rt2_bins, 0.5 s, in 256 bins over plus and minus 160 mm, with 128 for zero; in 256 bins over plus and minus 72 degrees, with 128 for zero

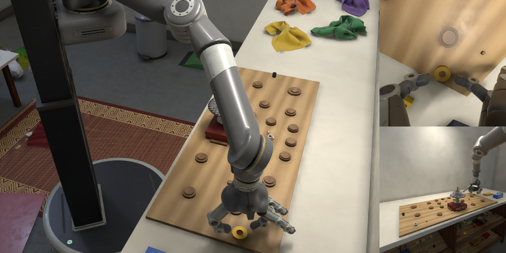R 326 -678 39, 0 0 -100, 99 -14 0, 50, tips 0 -38 160, 30 125 157, 0 35 162, -30 124 157. Base. Camera 23 -1267 924, 21 74 -64, 96 -28 -1

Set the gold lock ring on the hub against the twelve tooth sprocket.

0 128 128 116 128 128 128 178 128 130 127 128 127 129 128 126 127 128 127 129 128 128 128
